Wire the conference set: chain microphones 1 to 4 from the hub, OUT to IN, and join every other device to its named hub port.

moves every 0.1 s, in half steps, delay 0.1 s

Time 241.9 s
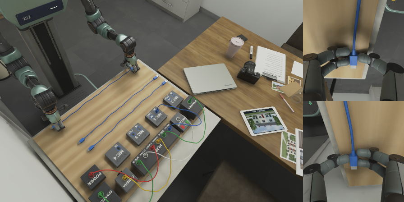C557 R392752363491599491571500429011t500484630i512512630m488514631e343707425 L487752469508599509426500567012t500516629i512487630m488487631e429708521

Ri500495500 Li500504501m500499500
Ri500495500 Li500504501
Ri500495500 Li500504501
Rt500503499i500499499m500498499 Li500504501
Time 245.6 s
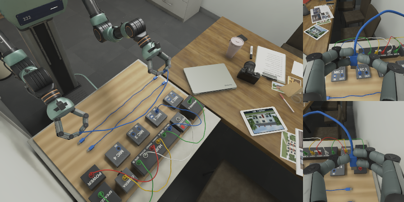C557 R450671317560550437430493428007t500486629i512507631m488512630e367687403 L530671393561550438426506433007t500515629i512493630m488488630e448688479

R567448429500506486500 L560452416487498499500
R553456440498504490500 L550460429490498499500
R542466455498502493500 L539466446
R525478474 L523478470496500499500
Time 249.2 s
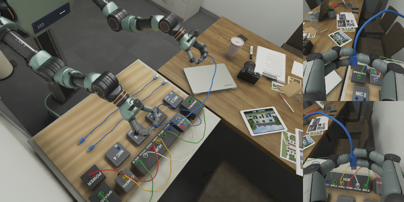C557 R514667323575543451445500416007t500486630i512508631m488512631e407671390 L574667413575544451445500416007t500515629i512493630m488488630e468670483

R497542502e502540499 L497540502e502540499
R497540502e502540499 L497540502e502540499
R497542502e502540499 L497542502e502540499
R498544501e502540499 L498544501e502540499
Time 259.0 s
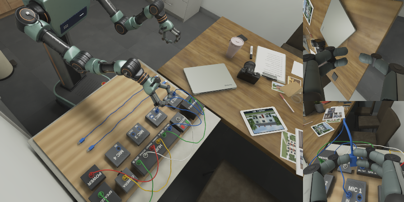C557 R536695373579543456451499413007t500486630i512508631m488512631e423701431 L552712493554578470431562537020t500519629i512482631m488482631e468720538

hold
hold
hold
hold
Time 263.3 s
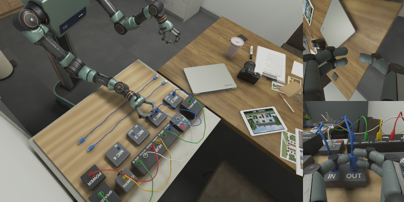C557 R520738377576508436435501424007t500486630i512507631m488512631e403732449 L551712492554578470431562538020t500519629i512482631m488482631e468720537

R496520500502502503500
R497528502503502505500
R497536502504502507500
R497542502504502507500
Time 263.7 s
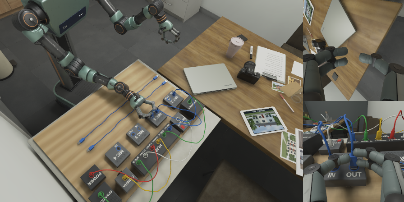C557 R519739377576509435435501424007t500486629i512507630m488512631e403731449 L551711492555578470431562538020t500519629i512482631m488482631e468720537

R497542499505502509500
R496544500
hold
hold
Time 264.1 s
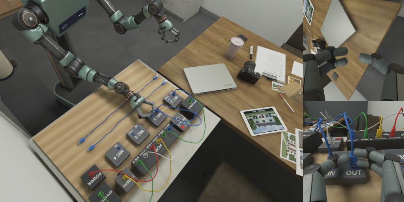C557 R519740377576511435435501424007t500486629i512508630m488512631e404731448 L551711492555578470432562537020t500519629i512482631m488482631e468720537

hold
R494548501509498511500t500519487i500484491m500484491
R494554501512494518500t500520486i500483490m500483490
R494556501512494518500
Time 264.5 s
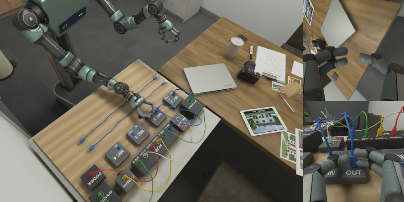C557 R520741377577516438437501422006t500486630i512508630m488512631e403731447 L551711492555578470431562537020t500519629i512482631m488482631e468720537

Rt500520485i500482489m500482489
hold
hold
R492538502502500503500
R494526501501500502500
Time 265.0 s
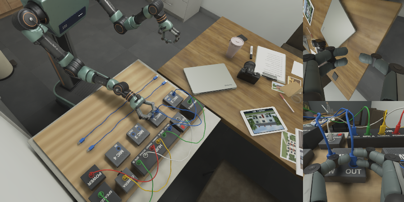C557 R520741377577518439438500421006t500486630i512508630m488512631e403731447 L551711492555578470431562537020t500519629i512482631m488482631e468720537

R494514501497502499500
R497504502497502499500
R497500502499502498500t500515489i500489493m500488492
R497498502499500498500t500504496i500501498m500498497
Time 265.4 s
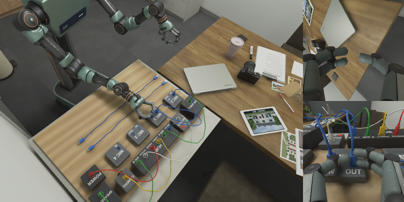C557 R520741377577516439438500421006t500486630i512507630m488512631e402732448 L551712492554578470431562538020t500519629i512482631m488482631e468720537

Rt500495500i500509500m500505500
Rt500494500i500510500m500506500
Rt500494500i500510501m500505500
Ri500506501
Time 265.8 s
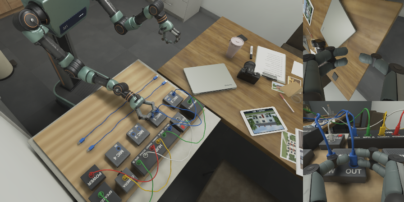C557 R520741377578516439438500421015t500483630i512514630m488516631e402732448 L551712492554578470431562538020t500519629i512482631m488482631e468720537

R493492504t500499500i500501500m500501500
R487488510t500501500
R480486513t500501500m500499500
R475480516500502500500
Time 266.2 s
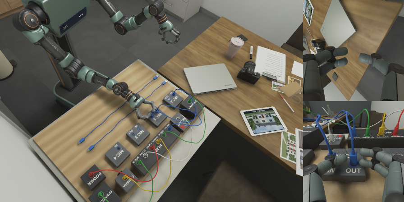C557 R518740378578516439438500421021t500480630i512519631m488519631e401733449 L551712492554578470431562538020t500519629i512482631m488482631e468720537

R468448516496506509500
R461414513492510518500
R462402505487508535500
R465410503486500549500
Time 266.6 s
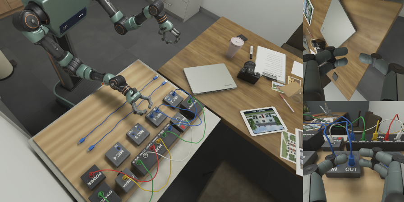C557 R511729381573520435435492424020t500481629i512518631m488518631e400734455 L551712492554578470431562538020t500519629i512482631m488482631e468720537

R472418511486488556500
R478430522486476561500
R477442520484468562500
R475454512480464559500
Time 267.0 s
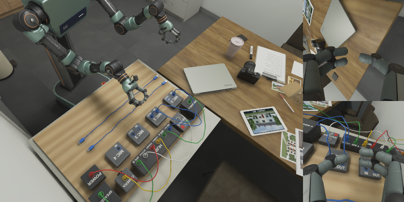C557 R506715383568538438449464422020t500481629i512518631m488518631e405731453 L551712492554578470431562538020t500519629i512482631m488482631e468720537

R472466504477460557500
R473472501476456555500
R474480503475452553500
R475484505475450550500
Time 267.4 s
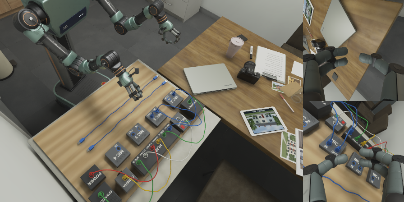C557 R501707385564558450496437423020t500481629i512518631m488518631e411724443 L551712492554578470431562538020t500519629i512482631m488482631e468720537

R475494505476450548500
R477500504479448544500
R480508505480450539500
R483514503482454533500
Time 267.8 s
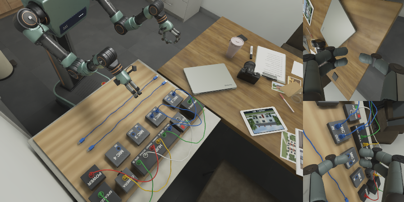C557 R497707386560570460539431438020t500481629i512518631m488518631e411721437 L551712492554578470431562538020t500519629i512482631m488482631e468720538

R488520502485462527500
R492520502490468519500
R497514502495482512500
R498504501497494504500
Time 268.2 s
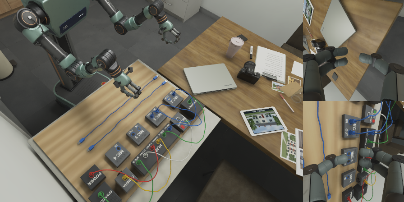C557 R494711387556577469566436460020t500481629i512518631m488518631e411720433 L551712492554578470431562538020t500519629i512482631m488482631e468720538

hold
hold
hold
hold
hold
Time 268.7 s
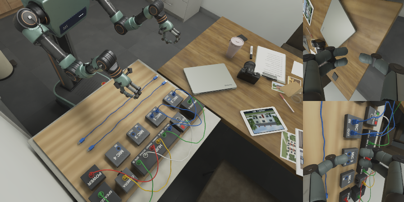C557 R494712387555578470568437463020t500481629i512518631m488518631e411720433 L551712492554578470431562538020t500519629i512482631m488482631e468720538

R498500501
hold
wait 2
B500500495
B500500481
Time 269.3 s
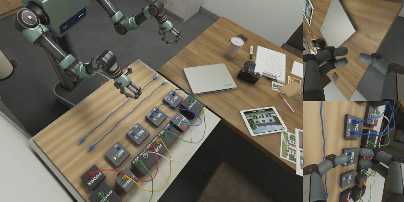C557 R494712386555578469568437463020t500481629i512518631m488518631e410720433 L551712491554578470431562538020t500519629i512482631m488482631e468720537

R498498501 B499501463
B499502451
B498502450
B499501462
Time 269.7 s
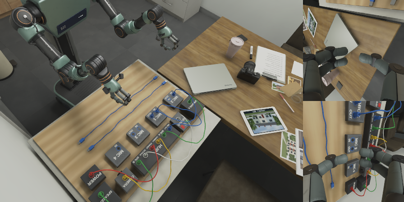C557 R477712373551578463563437455020t500481629i512518631m488518631e399720429 L546712470550578464437562546020t500519629i512482631m488482631e469720526

B499500481
hold
hold
hold
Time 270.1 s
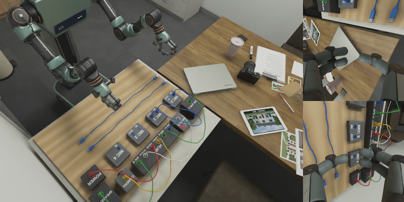C557 R471712370550578461562437453020t500481629i512518631m488518631e396720429 L544712465549578462438562548020t500519629i512482631m488482631e469720523

hold
hold
R472510487499504506500t500498500i500502500m500502500 L480516488502502506500t500502500i500498500m500498500
R445524469497506512500 L465536474506502513500
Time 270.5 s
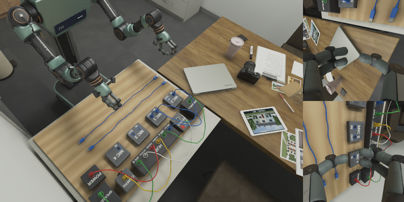C557 R471712370550578461562437453020t500481629i512518631m488518631e396720429 L544712465549578462438562548020t500519629i512482631m488482631e469720523

R419538452499508521500 L448556460510504523500m500499500
R407546443501510527500 L443562453517502528500
R402552440506512533500 L443570453529502533500
R402556440511510537500 L448570457538502536500
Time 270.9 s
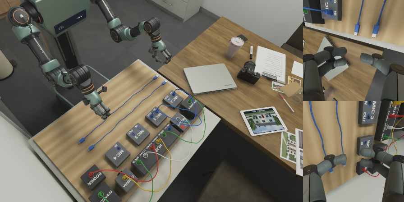C557 R455720360534584458568447449024t500479629i512520631m488520631e388722423 L533724457534588469430546554024t500521629i512480631m488480631e464720517

R405560440521510542500 L460566465543502532500
R410562444529510543500 L469556473541502526500
R427558453532510538500 L482544484534504517500
R446552466532508528500 L488534491527504512500
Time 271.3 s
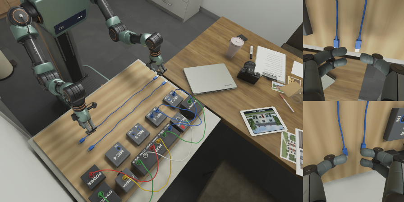C557 R434735347502597475575481437024t500479629i512520631m488520631e381715410 L525738450513599498424511564024t500521629i512480631m488480631e465706504

R467544480529504521500 L493528498521504507500
R480536490523502513500 L496520501514504504500
R492520499 L498512501507502502500
L500502503
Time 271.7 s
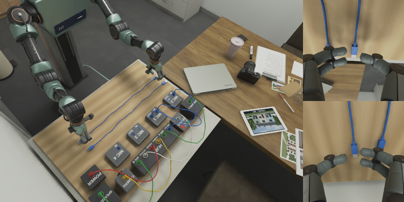C557 R429743344492599491575500433024t500479629i512520631m488520631e383709406 L524743449509599510426500567024t500521629i512480631m488480631e466700502

R500496503500500500500
hold
hold
hold
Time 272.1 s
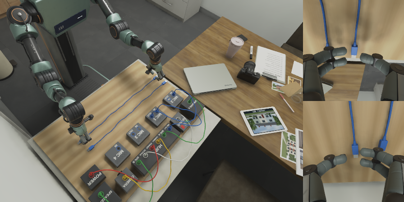C557 R429743344492599491575500433024t500479629i512520631m488520631e383709406 L524743449509599510426500567024t500521629i512480631m488480631e466700502

hold
hold
L499498506
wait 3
R504520502498496501500 L499520506500504500500
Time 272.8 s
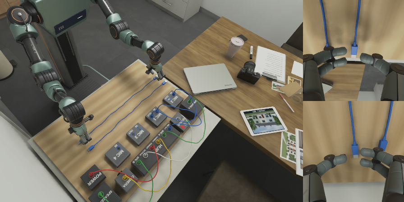C557 R429743344492599491575500433024t500479629i512520631m488520631e383709406 L524743450509599510426500567024t500521629i512480631m488480631e466701502

R508540501498492501500 L499540506500506500500
R508542501 L499544506
R503528500t500503500i500497500m500497500 L500528503t500497500i500503500m500503500
R498516501t500504499i500497499m500497499 L500516503t500496499i500503499m500503499
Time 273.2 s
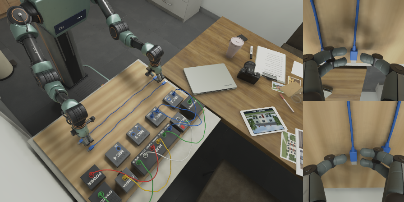C557 R430750343491599490577500436024t500479629i512520631m488520631e383710408 L525750450509599510427500569024t500521629i512480631m488480631e466703503

R497508502t500504500i500497500m500497500 L498508504t500497500i500503500m500503500
R500504503t500504500i500495500m500495500 L498504504t500496500i500505500m500505500
hold
Rt500498500i500496500m500495500 L498500501t500497500i500505500m500505500
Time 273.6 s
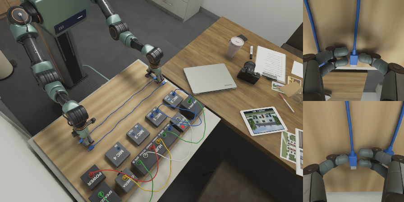C557 R430752343492599490577500436015t500484629i512516630m488515631e383711408 L525752450509599509427500569015t500516629i512484630m488485630e465703503

Ri500496501m500498500 Lt500502500i500505500m500500501
Ri500496501m500501500 Li500505500m500499500
Ri500496501 Li500505500
Ri500496500m500501500 Li500505500
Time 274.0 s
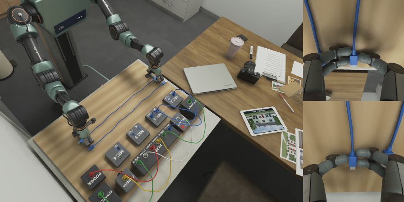C557 R430752343492599490577500436014t500481629i512512630m488514631e383711408 L525752450509599509427500569013t500517629i512490630m488486631e465703503

Ri500495500 L498500504
Li500505500
Ri500496501 Lt500494498i500502499m500504499
Rt500502500i500498501 Lt500489495i500505496m500508496
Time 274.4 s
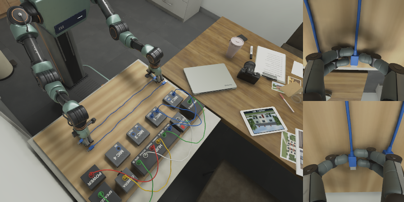C557 R430752343492599490577500436013t500481629i512508630m488514631e383711408 L525752450509599509427500569012t500518629i512493630m488485631e465703503

Rt500507498i500497499m500496498 Lt500486492i500508494m500510494
Rt500511495i500494496m500492496 Lt500487493i500510495m500510495
Rt500513493i500491494m500490495
Rt500512493i500490495m500490495
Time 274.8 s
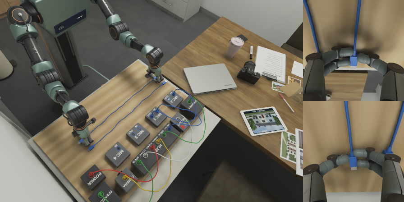C557 R430752343492599490577500436008t500484629i512507630m488513630e383711408 L525753450509599509427500569007t500515628i512492629m488488629e465704503

Rt500512493
hold
Rt500512493m500490495
R498496504 L500496503
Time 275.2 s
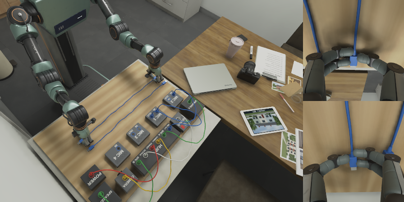C557 R430752343492599490577500436007t500485629i512507630m488512630e383711408 L525752450509599509427500569007t500514629i512492630m488488630e465703503

R499476506 L498478501
R502452506498502497500 L497454500497496500500
R509426508487516490500 L495434497488484494500
R514418514476532483500 L495428497478470492500
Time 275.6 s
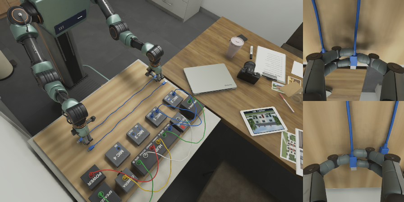C557 R431747344493599489576498435007t500485629i512507630m488512630e383710408 L524747450509599508426501567007t500514629i512492630m488488630e465703503

R522416518471544472500 L496428495467458488500
R529422518470548465500 L501430494462452487500
R535430516473550460500 L505436493457448488500
R541434513475550456500 L508438491456448489500
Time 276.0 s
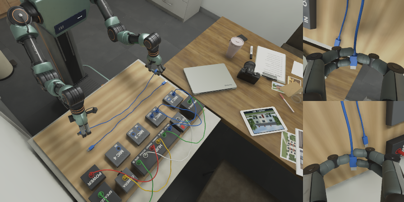C557 R436730346507595469549470418007t500485629i512507630m488512630e382715410 L524733448518598489411521539007t500514629i512492630m488488630e462708504

R545440513480548449500 L514442492454450490500
R554442514484546444500 L520442490453450491500
R560444511490542442500 L525446490452450494500
R569444510493540439500 L531446488451450496500
